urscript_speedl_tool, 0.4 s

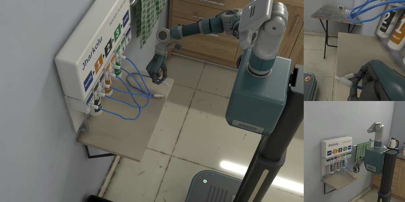R 54 1392 1164, 26 91 -31, -72 -3 -70, 0, tips 19 38 106, 19 52 108, 6 44 64, -10 41 57, -21 40 52. Camera 1436, 1 80 60, 100 -1 0

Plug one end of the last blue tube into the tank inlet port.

speedl(in_tool([0.082, -0.019, -0.132, -0.31, -0.04, 0.93]), a=5)
rq_move(255)
set_thumb([0.001, 0.008, -0.007])
set_index([0.002, -0.008, -0.008])
set_middle([0.000, 0.002, -0.002])
set_ring([0.001, 0.004, -0.003])
set_little([0.000, 0.000, 0.000])
